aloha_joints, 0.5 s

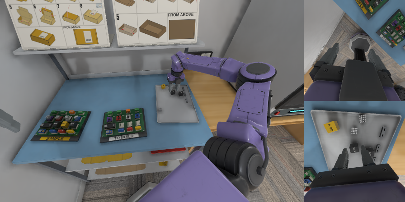R joints 132 70 35 86 78 91 2, 502 -497 54, 0 0 -100, -36 -93 0, 40. L joints 153 43 54 100 -8 -118 84, 442 210 309, 0 0 -100, 0 -100 0, 94. Torso joints 656. Base. Head -35 48. Camera 115 -46 571, 55 -39 -74, -58 -82 0
[2.662, 0.755, 0.937, 1.751, -0.137, -2.052, 1.471, 1.00, 2.307, 1.214, 0.607, 1.496, 1.358, 1.595, 0.028, 0.42, 0.656, 0.000, 0.000, 0.000, -0.616, 0.835]

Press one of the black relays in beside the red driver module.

[2.661, 0.754, 0.937, 1.750, -0.137, -2.052, 1.471, 1.00, 2.273, 1.217, 0.614, 1.490, 1.372, 1.554, 0.049, 0.42, 0.656, 0.000, 0.000, 0.000, -0.615, 0.835]
